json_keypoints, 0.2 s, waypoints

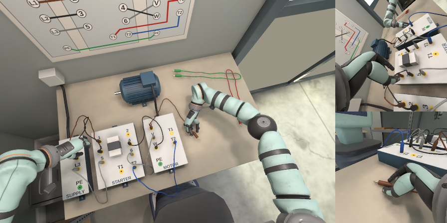R 443 -128 11, -68 -20 -71, -28 96 0, 10, tips 13 23 104, 13 54 105, 5 36 63. L 460 319 178, 0 0 -100, -53 85 0, 10, tips 13 -23 104, 13 -55 106, 6 -37 62. Base. Camera 331 86 781, 30 -14 -94, -27 -96 6
{"right": {"points": [524.2, -103.8, 96.0, 446.8, -142.2, 11.4, 438.4, -113.8, 11.3], "thumb": [12.9, 23.1, 104.3], "index": [13.0, 54.3, 104.8], "middle": [5.5, 36.2, 62.7]}, "left": {"points": [459.6, 318.7, 298.0, 451.6, 331.4, 177.9, 467.7, 305.7, 178.0], "thumb": [12.8, -22.9, 104.4], "index": [12.7, -55.1, 105.5], "middle": [5.6, -36.6, 62.2]}, "base": [0.0, 0.0, 0.000]}

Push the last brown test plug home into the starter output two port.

{"right": {"points": [519.0, -97.3, 94.3, 443.8, -139.1, 9.8, 435.3, -116.6, 9.8], "thumb": [13.0, 27.2, 104.3], "index": [13.0, 51.3, 104.8], "middle": [5.4, 36.2, 62.7]}, "left": {"points": [458.8, 318.6, 297.8, 451.5, 331.9, 177.7, 467.9, 305.9, 177.8], "thumb": [12.7, -23.0, 104.4], "index": [12.6, -54.9, 105.5], "middle": [5.5, -36.6, 62.4]}, "base": [-0.2, 0.8, 0.000]}
